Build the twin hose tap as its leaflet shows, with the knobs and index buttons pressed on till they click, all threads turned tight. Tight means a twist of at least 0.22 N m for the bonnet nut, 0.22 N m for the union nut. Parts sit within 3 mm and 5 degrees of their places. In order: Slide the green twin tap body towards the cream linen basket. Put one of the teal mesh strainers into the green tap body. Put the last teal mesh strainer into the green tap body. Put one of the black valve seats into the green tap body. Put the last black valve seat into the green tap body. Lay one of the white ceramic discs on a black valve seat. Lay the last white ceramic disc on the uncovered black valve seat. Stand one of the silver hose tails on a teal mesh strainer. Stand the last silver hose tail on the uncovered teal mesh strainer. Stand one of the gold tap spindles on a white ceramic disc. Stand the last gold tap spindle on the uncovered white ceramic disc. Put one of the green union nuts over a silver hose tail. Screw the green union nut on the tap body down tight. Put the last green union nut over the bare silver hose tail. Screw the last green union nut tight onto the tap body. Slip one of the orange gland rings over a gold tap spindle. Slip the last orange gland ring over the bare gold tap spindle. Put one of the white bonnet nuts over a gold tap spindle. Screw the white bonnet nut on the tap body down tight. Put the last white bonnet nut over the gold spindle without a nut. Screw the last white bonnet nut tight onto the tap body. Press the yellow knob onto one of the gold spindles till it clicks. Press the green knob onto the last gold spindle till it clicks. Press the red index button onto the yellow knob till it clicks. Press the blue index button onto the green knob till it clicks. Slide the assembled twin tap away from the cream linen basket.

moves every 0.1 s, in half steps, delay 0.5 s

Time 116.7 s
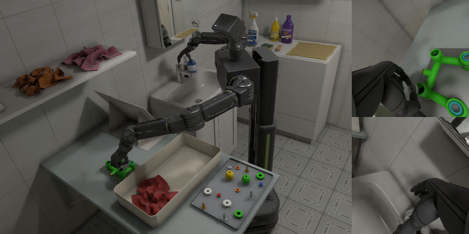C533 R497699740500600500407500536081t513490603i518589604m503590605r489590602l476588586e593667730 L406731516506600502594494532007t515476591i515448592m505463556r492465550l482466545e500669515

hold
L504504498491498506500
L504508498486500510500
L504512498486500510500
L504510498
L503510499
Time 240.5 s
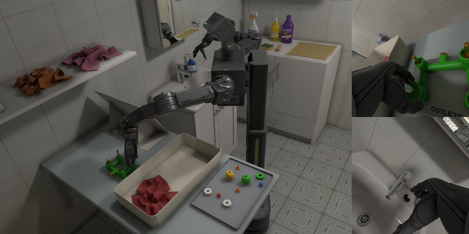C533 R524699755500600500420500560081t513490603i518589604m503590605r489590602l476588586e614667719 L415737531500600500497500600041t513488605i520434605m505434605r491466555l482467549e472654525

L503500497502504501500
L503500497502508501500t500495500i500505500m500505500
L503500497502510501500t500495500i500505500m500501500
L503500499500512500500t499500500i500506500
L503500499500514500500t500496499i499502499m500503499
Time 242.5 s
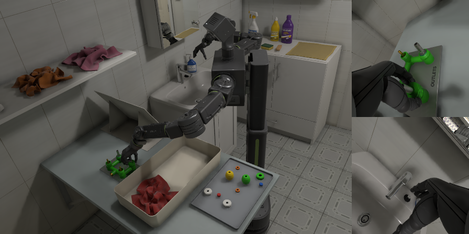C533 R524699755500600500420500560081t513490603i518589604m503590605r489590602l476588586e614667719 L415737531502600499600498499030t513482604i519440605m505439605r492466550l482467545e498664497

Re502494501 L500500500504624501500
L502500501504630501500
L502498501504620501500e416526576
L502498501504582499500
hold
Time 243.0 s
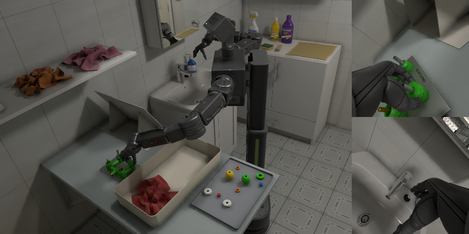C533 R524699755500600500420500560081t513490603i518589604m503590605r489590602l476588586e614667719 L416737531501600498572498430030t514482604i520440605m506439605r492465548l482465543e498666497

Lt498482495i500511497m499510497
L502498501500504500500
hold
hold
hold
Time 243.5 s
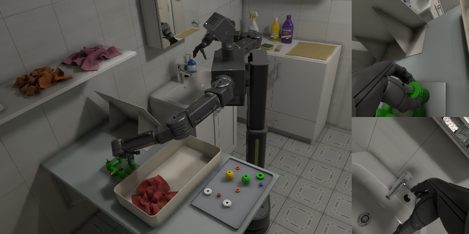C533 R524699755500600500420500560081t513490603i518589604m503590605r489590602l476588586e614665719 L415737530499600500501500400030t514482604i520440605m506439605r492464547l482465542e484673508

Lt500481495i498509498
L502498501500496500500t500487498i499506499m500506499
L499498502500486500500t500497500i500501500m500501500
L499498502498468499500t500501500i500499500m500499500
L499498502498432499500t500501500i500499500m500499500
L500498500500400500500t500501500i500498500m500498500e569474436
L503498499500378500500t500501500i500498500m500497500
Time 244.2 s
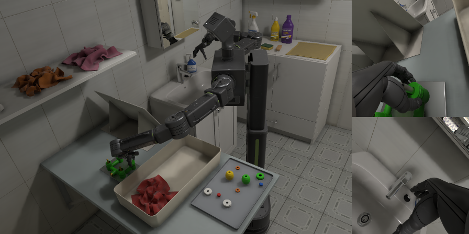C533 R524699755500600500420500560081t513490603i518589604m503590605r489590602l476588586e614665719 L416737531500600500498500400029t513483604i521441605m505440605r492464547l482465542e483673510

L504498499501372503500t501503500i500496500m500496500
L504498501501378503500
L503496505503388505500
L503496505503394503500t500500499i500499500r500501503l500501501
L501496504503394505500t499499500i499499500l500502504
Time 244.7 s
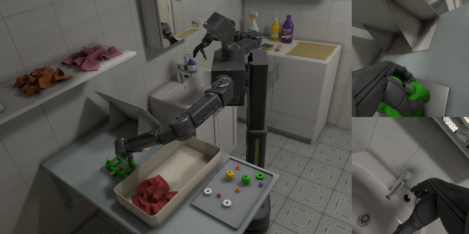C533 R524699755500600500420500560081t513490603i518589604m503590605r489590602l476588586e614665719 L415737531501600498530498405034t512486605i521439605m505438605r492464547l482465542e489671503

Re499500502 L499496502501388504500r500502504l500501503e494510504
L498496499499380504500r500501505l501501505
L496496499499372504500
L499496497499368504500l500500502e437502545
Re499502502 L499498497497366503500r500500502l500500501
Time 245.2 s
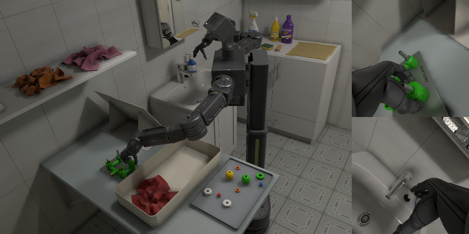C533 R524699755500600500420500560081t513490603i518589604m503590605r489590602l476588586e614665719 L416737531502600499592497461041t513488604i521435605m505434605r492465548l481465543e500666495

Re499504502 L502500501497366501500l500500501e409476578
Re499506502 L504504501497366497500e399440603
L504500499497366497500l500500501e397414626
L502492494494378498500e411422629
L500486494494416500500e446444594
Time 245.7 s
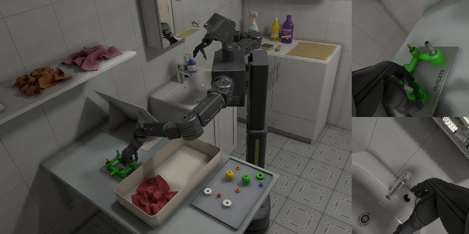C533 R524699755500600500420500560081t513490603i518589604m503590605r489590602l476588586e614665719 L415737531501600501589499545040t512487605i520434605m505434605r492466554l482467548e494667499

L501486496496456501500
hold
L503498497
hold
Lt500499500i500501500m500502500
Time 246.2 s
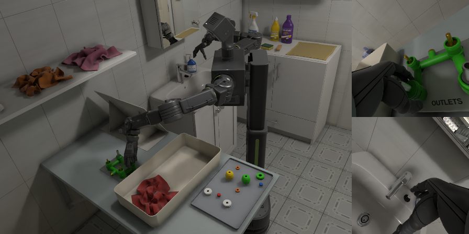C533 R524699755500600500420500560081t513490603i518589604m503590605r489590602l476588586e614666719 L415739531501600502515498599040t512487605i520434605m505434605r492466556l482467550e475657519

L503500499500502500500t500495500i500505500m500505500
L503502497500506500500m500505500
L503502497500508500500t500495500i500505500m500505500
L503500497500510500500t500500499i500505500m500500499
L503500499501512498500t500499500i500501500m500501500
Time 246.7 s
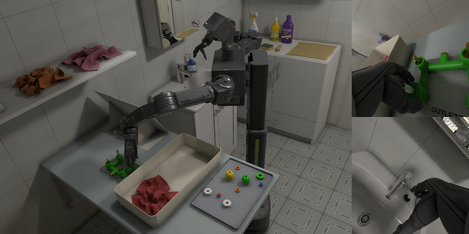C533 R524699755500600500420500560081t513490603i518589604m503590605r489590602l476588586e614666719 L415737531500600500496500600040t512487605i520434605m505434605r492466556l482467550e472653525

L503500499501518498500t500491498i499503499m500505498r500500499
L500500500500544500500t500484497i499506498m500508498r500500497l501500498
L503500499502582501500t500487498i499505499m500506499e539502439
L502500501502612501500t500486498i500506499m500506499e565524405
L502500501502626501500t500484497i500507499m500507498r500500498l500500498e586550387
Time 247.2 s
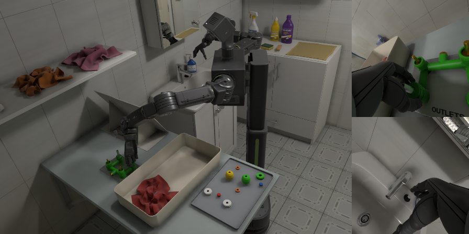C533 R524699755500600500420500560081t513490603i518589604m503590605r489590602l476588586e614666719 L415737530500600500500500600033t513484605i520439606m505438606r492466556l482467550e472653525

L502500501502630501500t500483496i499509498m500509497r500500498e595568390
L501500498501632503500t500482495i499510498m500510497r500500498l500500498e600568402
L501498496501632503500r500500498l500499498
L503498497501634503500r500500498
L503500499501626503500t501481495m500510497r500500498l500499498
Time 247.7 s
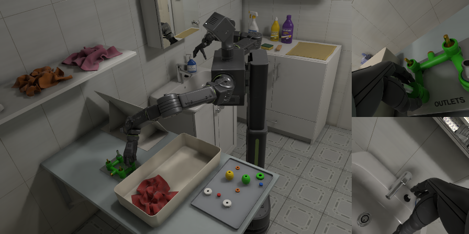C533 R524699755500600499420500560081t513490603i518589604m503590605r489590602l476588586e614666719 L415737531501600500539500592030t513483605i520440605m505439605r492466553l482467548e478653516

L503500499503616503500
L501500498503608503500
L501498496504604501500t502482495r500499499l500499499
L499498497502604501500
L501498498504610501500
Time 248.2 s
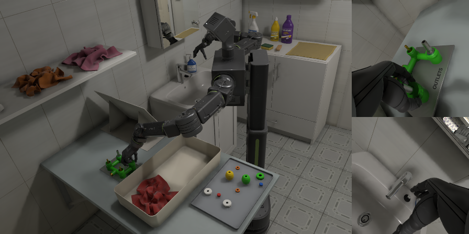C533 R524699755500600500420500560081t513490603i518589604m503590605r489590602l476588586e614666719 L415738531502600499598498521030t512482604i520440605m505439605r492466550l482466545e496664498

L500498500504620501500e448540538
L502498501506628502500r499499499
L502500501506632500500
L503498503506606500500t498482496e423522574
L503498503504566499500
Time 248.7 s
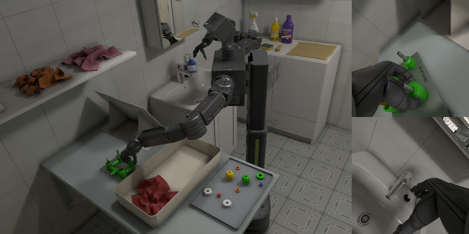C533 R524699755500600500420500560081t513490603i518589604m503590605r489590602l476588586e614666719 L415738531502600498583497444030t514482604i520440605m505439605r492466548l482465543e498666496

hold
hold
Lt499483495i499508498m500508497r500499500
Lt499487497i499506499m500506498
hold
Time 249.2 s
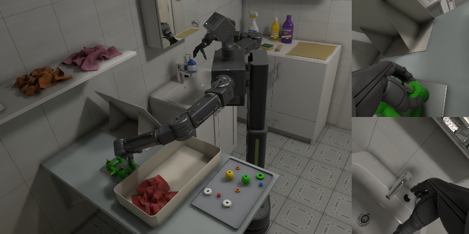C533 R524699755500600500420500560081t513490603i518589604m503590605r489590602l476588586e614666719 L415738530500600499510499400030t514482604i520440605m505439605r491465547l482465543e485673507

Li499505499
L502498501499492502500t500494499i500503499m500503499
L500496500499482502500t500500499i501500500m500501500
L500496500499452502500t500501500i500499500m500499500
L500498500499418502500t500501500i500498500m500498500
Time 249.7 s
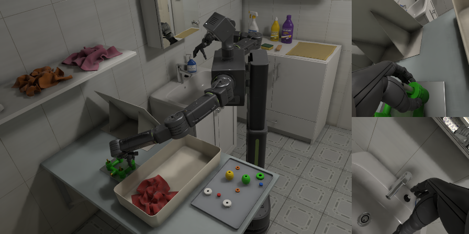C533 R524699755500600500420500560081t513490603i518589604m503590605r489590602l476588586e614666719 L416738531501600500497500400030t513483604i520440605m505440605r491464547l482465543e482673510

L503498499499388502500t500501500i499497500m500497500e578474431
L503498499499374502500t500503500i500497500m500496500
L504498499501374503500i500497500
L503496503503382503500i500498500m500498500
L503496505505392504500i500498500
L500496506503394505500r500500503l500501501
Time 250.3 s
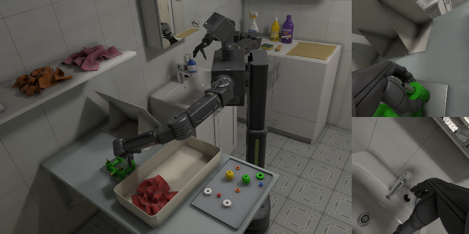C533 R524699755500600500420500560081t513490603i518589604m503590605r489590602l476588586e614666719 L415738531500600499520499402034t512485604i521439605m505438605r491464547l482465543e487672505

L501498503503392505500l501502503
L497496501501386504500t500499500r500501503l501502505
L498496499501378504500r500502505e467514523
L498496499499370504500l500500503
L499498497497366503500e434508548
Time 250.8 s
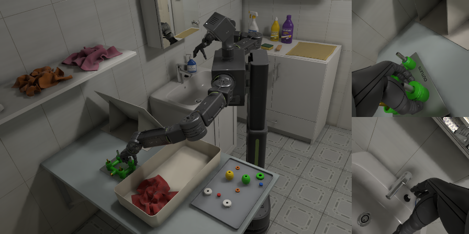C533 R524699755500600500420500560081t513490603i518589604m503590605r489590602l476588586e614666719 L415738530502600498588498453041t512488604i520435605m505434605r491464547l482465543e500666496

L501500498497366501500r500500502l500500501e416490565
Re502500501 L502502501498366499500l500500501e404460588
L504502501499366497500e395430613
L503496497496366499500e399412633
L502488492494390500500e424430616
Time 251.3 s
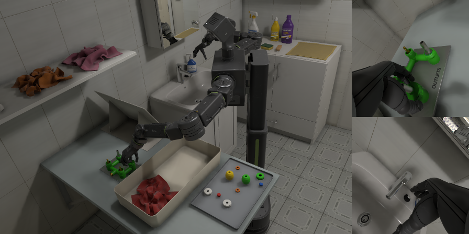C533 R524699755500600500420500560081t513490603i518589604m503590605r489590602l476588586e614666719 L415737531501600501594499534041t512488604i520434605m505434605r492466554l482467548e496667498

L500486494494432500500e459458575
L501490496
hold
hold
hold
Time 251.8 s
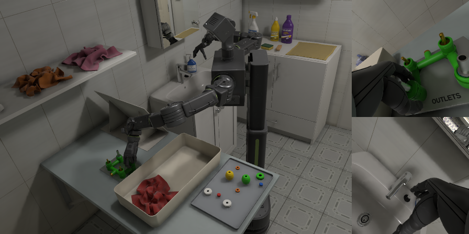C533 R524699755500600500420500560081t513490603i518589604m503590605r489590602l476588586e614666719 L415739531500600502526498597041t512488604i520434605m505434605r492466555l482467550e477659516

hold
Li499501500m500501500
L503500499502504501500t500495500i499505500m500505500
L503500497502506501500m500505500
L503500497502508501500t500495500i500505500m500505500
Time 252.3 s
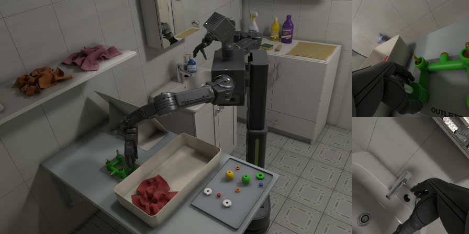C533 R524699755500600500420500560081t513490603i518589604m503590605r489590602l476588586e614666719 L415737530500600499497501600041t512488604i520434605m505434605r492466555l482467550e472654525

L503500499500510500500t500499500i500505500m500501500
L503500499500514500500t500501500i500503500
L503500499500524500500t500491499i500504499m500505499r500500499
L503500499500556500500t501481496i499508498m500509497r500500497l500500498
L502500501500594500500l501500498e548504430
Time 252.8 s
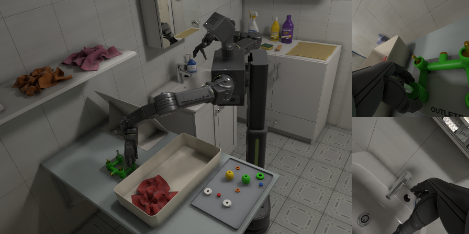C533 R524699755500600500420500560081t513490603i518589604m503590605r489590602l476588586e614666719 L415737531500600500498500600034t512484604i519438605m505437605r492466555l482467550e472654525

L502500501502620501500t501481495i499508498e574532398
L502500501502632501500t501480494i499509497m499509497r500500498l501500498e593558385
L502500501502636501500t501478494i499511497m499511497r500500498e601568392
L503498499501636503500i499513497m500512496r500500498l500500498e600562409
L503498499501638503500r500500498l500500498
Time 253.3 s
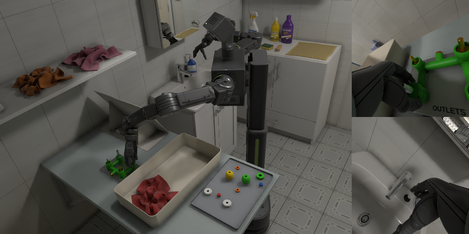C533 R524699755500600500420500560081t513490603i518589604m503590605r489590602l476588586e614666719 L415738530500600500514500599031t513484605i520440605m505440605r492466554l482467549e474653522

L503498499501634503500i499512497r500500498
L503498499501614504500
L503498499503592505500r500499498l500499498
L503498499503576503500
L500498500501568503500
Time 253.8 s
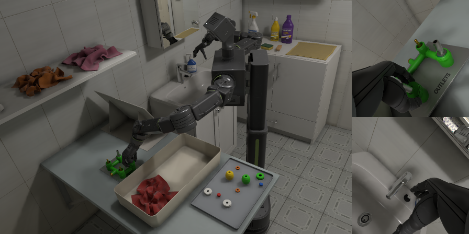C533 R524699755500600500420500560081t513490603i518589604m503590605r489590602l476588586e614666719 L415738531502600501587498549030t513482604i520440605m505439605r492466551l482467546e491662501

L502498501501566503500t498478493r500499499l500499499
L502498501501566503500
L502498501502568501500
L503498503500566500500t495478493m500509497r499499499
L505498504502554501500
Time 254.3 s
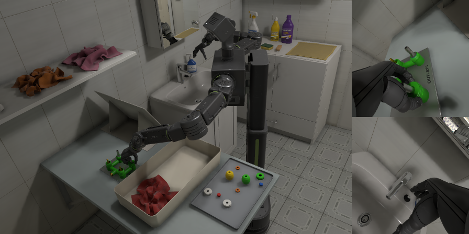C533 R524699755500600500420500560081t513490603i518589604m503590605r489590602l476588586e614666719 L415738531501600500596499471030t515482604i519440605m505440605r492466548l482466543e500665495

L505498504501540503500
L503498503501530503500t494478493i499513497m501509497
L502498501500492500500
Lt492478493
hold
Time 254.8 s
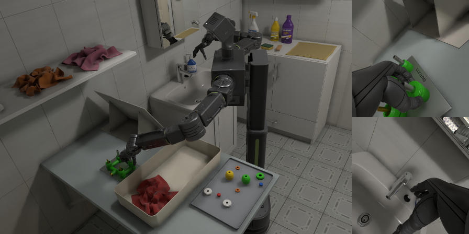C533 R524699755500600500420500560081t513490603i518589604m503590605r489590602l476588586e614666719 L415738530501600500572499431029t516482604i520439605m504441605r492465547l482465543e497667497

hold
L502498501
L502496501498506499500t495471490i498516496m501513496
L503496503498514499500t495469488i498517495m501514495
L503494505497524501500
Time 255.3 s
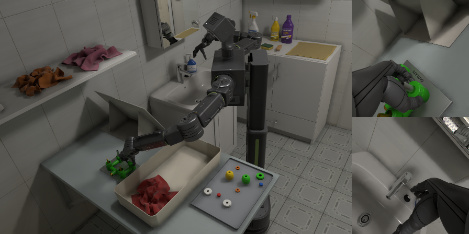C533 R524699755500600500420500560081t513490603i518589604m503590605r489590602l476588586e614666719 L415738530500600501564500424029t516482604i520439605m504441605r491464547l482465542e496668498

L503494505499530502500
L503494505500530500500
L503496503500524500500
L504498501500496500500
Lt494468487
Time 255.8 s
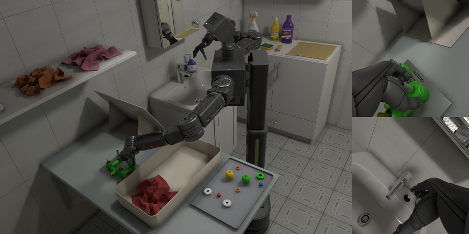C533 R524699755500600500420500560081t513490603i518589604m503590605r489590602l476588586e614666719 L415738530501600500564500423029t515482604i520440605m504441605r491464547l482465542e496668498

hold
hold
hold
L502496501t496477493i499511498m500510497
L502494501t498493498i500503499m500503499
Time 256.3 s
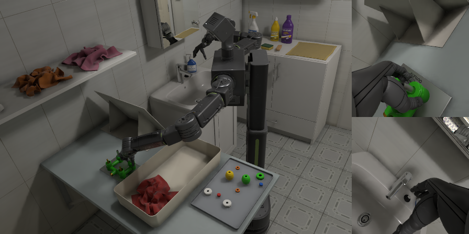C533 R524699755500600500420500560081t513490603i518589604m503590605r489590602l476588586e614666719 L415738531500600500553500415029t515482604i519440605m505441605r491464547l482465542e494669499

Lt500501500i500499500m500499500
L502492501t500501500i500499500m500499500
Lt499501500i500498500m500498500
Lt499501500i500498500m500498500
Lt499506500i500495500m500495500r500500501l500500501
Lt500504500i500496500m500497500r500501503l500501503
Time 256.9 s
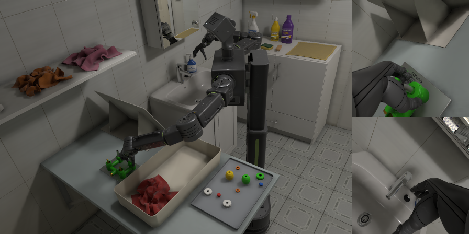C533 R524699755500600500420500560081t513490603i518589604m503590605r489590602l476588586e614666719 L415738531500600500557500418030t513483604i519440605m505440605r491464547l482465542e495669498

Lt500502500i500498500m500498500r500502506l501502505
Lt500499500r500500504l500501503
Lr500500502l501502503
Lr500500502l501501502
L503498499l501501502
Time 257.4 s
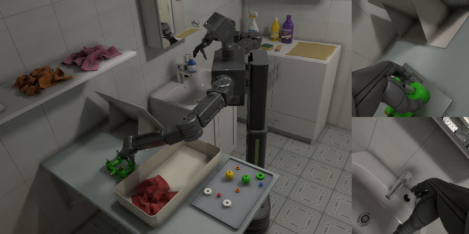C533 R524699755500600500420500560081t513490603i518589604m503590605r489590602l476588586e614666719 L415737531500600500557500418038t513486605i520436605m505436605r491464547l482465543e495669498

hold
Lr500500502l500500501
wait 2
L503488499t500502500i500498500m500498500
L500476500
L499460502
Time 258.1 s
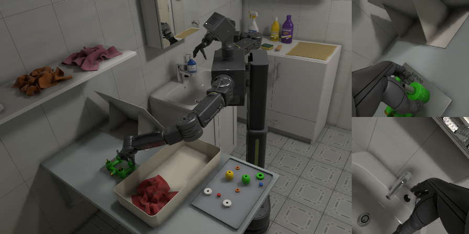C533 R524699755500600500420500560081t513490603i518589604m503590605r489590602l476588586e614666719 L415737531500600500557500418041t513488605i520434605m505434605r491466554l482468549e495669498

L496448505500498500500
L494436506
L491426508500496500500
L491426508
L493434508
L496456505502498501500
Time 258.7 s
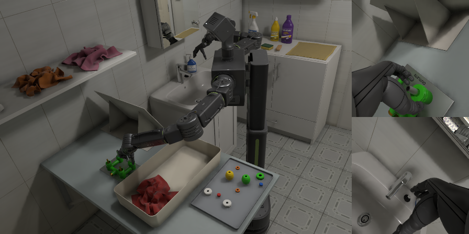C533 R524699755500600500420500560081t513490603i518589604m503590605r489590602l476588586e614666719 L415733531500600500557500418044t513489605i520432605m506432605r491466555l482468550e496668498

hold
L500492500
hold
hold
hold
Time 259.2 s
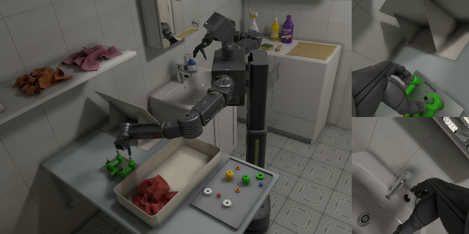C533 R524699755500600500420500560081t513490603i518589604m503590605r489590602l476588586e614666719 L413719532500600499558499419044t513490605i520432605m506432605r491466555l482468550e496665498

B498499503
B493496511
B485492522
B476488534
B468484545
B462480555
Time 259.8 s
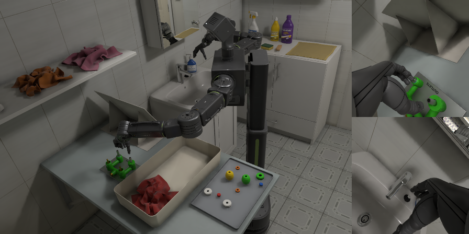C533 R524699755500600500420500560081t513490603i518589604m503590605r489590602l476588586e614666719 L413717533500600500559500419044t513490605i520432605m506432605r491466555l482468550e496664498

B457476563
B453473570
B450471575
B448470578
B447469579
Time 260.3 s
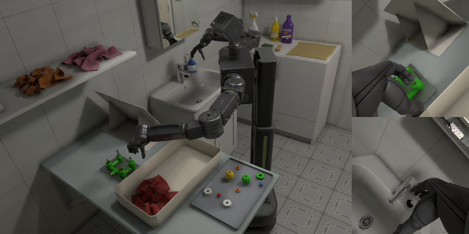C533 R520699752500600500413500550081t513490603i518589604m503590605r489590602l476588586e614666726 L436717519500600500568500426044t513490605i520432605m506432605r491466555l482468550e518664494

B447470578
B449471575
B452473570
B456476564
B462479556
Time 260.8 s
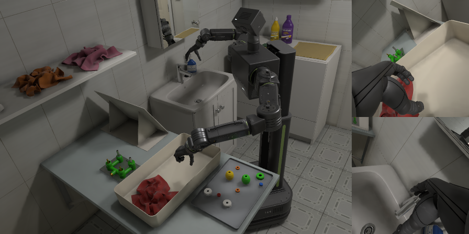C533 R511699747500600500403500525081t513490603i518589604m503590605r489590602l476588586e609666746 L493717499500600500585500447044t513490605i520432605m506432605r491466555l482468550e576664497

B468482547
B475487537
B483492525
B491496513
hold
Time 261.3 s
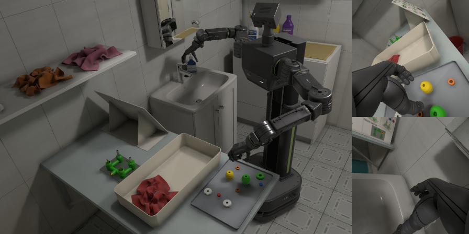C533 R505699740500600500400500499081t513490603i518589604m503590605r489590602l476588586e599666764 L552717495500600500596500471044t513490605i520432605m506432605r491466555l482468550e634664516

hold
hold
hold
hold
L501518502
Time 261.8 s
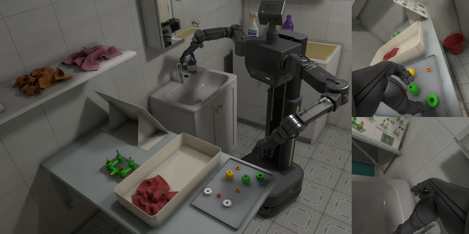C533 R503699736500600499401500488081t513490603i518589604m503590605r489590602l476588586e593666771 L574717498500600500598500481044t513490605i520432605m506432605r491466555l482468550e658664529

L497542499500498500500
L495570498
L493584499500496500500
L493586499
L495580498
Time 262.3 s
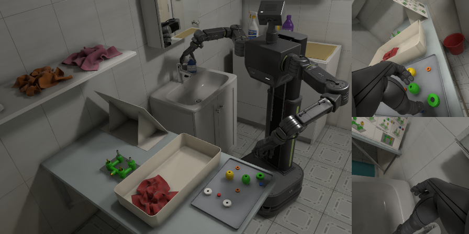C533 R502699736500600500401500489081t513490603i518589604m503590605r489590602l476588586e593666771 L573717498500600500598500481044t513490605i520432605m506432605r491466555l482468550e658664529

L496564500498498501500
L497548499
L498528501
hold
hold
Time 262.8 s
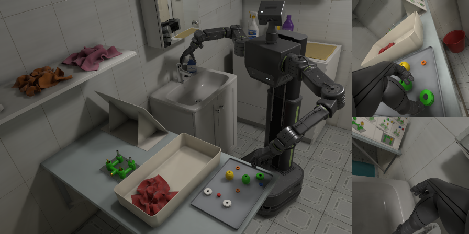C533 R502699736500600500401500489081t513490603i518589604m503590605r489590602l476588586e593666771 L572732497500600500598500483044t513490605i520432605m506432605r491466555l482468550e655668529

hold
hold
L502510499
L504520498500498500500
L502526499
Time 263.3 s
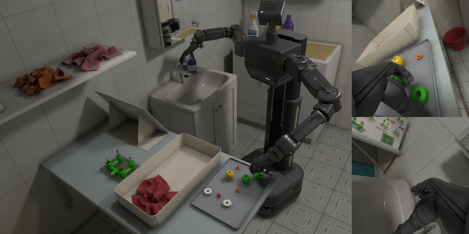C533 R502699736500600500401500489081t513490603i518589604m503590605r489590602l476588586e593666771 L571741497500600500599500483044t513490605i520432605m506432605r491466555l482468550e652672529

L502524499
L501520502e487502498
L501514502e490498499
Le496498500
L502502499500500500500
hold
